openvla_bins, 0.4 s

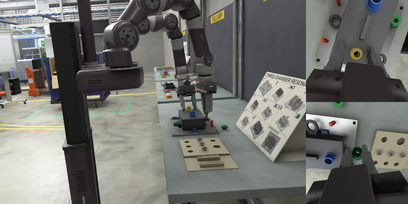R 248 29 1132, 12 97 21, 30 17 -94, 23. L 196 30 1334, 15 93 -34, -98 10 -16, 53. Base. Camera 410, -7 -98 -21

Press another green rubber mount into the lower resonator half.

144 122 204 134 163 113 53 128 128 128 128 128 128 144 128 128 128
